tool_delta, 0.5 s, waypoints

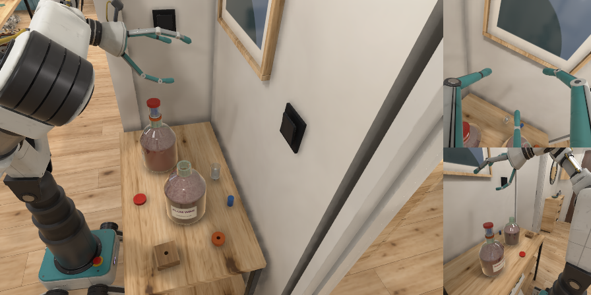R -114 366 775, 84 38 39, 38 12 -92, 132, tips 0 -72 200, 63 37 200, -63 37 200. Camera 1649, 4 68 73, 100 -6 0

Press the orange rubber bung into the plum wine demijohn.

R421602547498460502459t500522500i481489500m519489500
